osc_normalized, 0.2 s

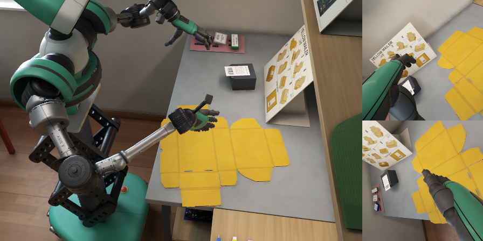R 484 -49 1104, -28 94 -17, 65 6 -76, 28, tips 55 104 75, 26 141 101, 4 153 102, -18 145 97, -39 120 89. L 417 228 1148, 0 0 -100, -100 0 0, 96, tips 15 36 106, 21 -129 107, 4 -130 108, -13 -131 105, -31 -125 83. Base. Camera 584 -1052 2000, -11 71 -70, 99 14 -1

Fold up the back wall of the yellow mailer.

[0.196, 0.097, 0.037, 0.458, 0.567, -0.301, 0.40, 0.000, 0.000, 0.000, 0.000, 0.000, 0.000, 0.000, 0.000, 0.000, 0.000, 0.000, 0.000, 0.000, 0.000, 0.000, 0.000, 0.000, 0.000, 0.000, 0.000, 0.000, -1.00, 0.000, 0.000, 0.000, 0.000, 0.000, 0.000, 0.000, 0.000, 0.000, 0.000, 0.000, 0.000, 0.000, 0.000, 0.000, 0.000, 0.000, 0.000]
